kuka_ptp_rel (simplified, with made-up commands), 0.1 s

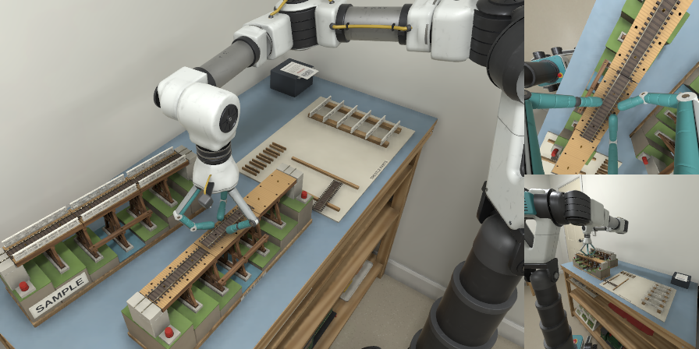R joints 78 39 -85 92 -100 88 -85, 528 -121 140, 1 0 -100, 74 -67 0, 25, tips 0 -24 167, 13 11 165, -13 11 165. Torso joints 485. Base. Camera 500 480 817, -7 -75 -66, -100 9 0

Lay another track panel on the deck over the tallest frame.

PTP_REL {A1 0.06, A2 -0.34, A3 -0.20, A4 -0.29, A5 -0.17, A6 0.27, A7 0.11}
GRIP(10.4)
